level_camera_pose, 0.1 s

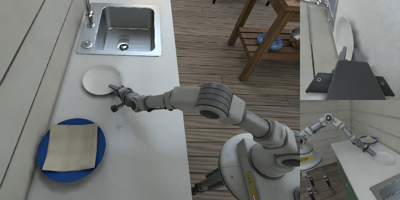R -154 809 602, -58 48 65, 32 88 -36, 23. Camera 835, 4 83 56, 100 -4 0
R462702401442548565532588464023

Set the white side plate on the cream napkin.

R461702401441548565532588464023
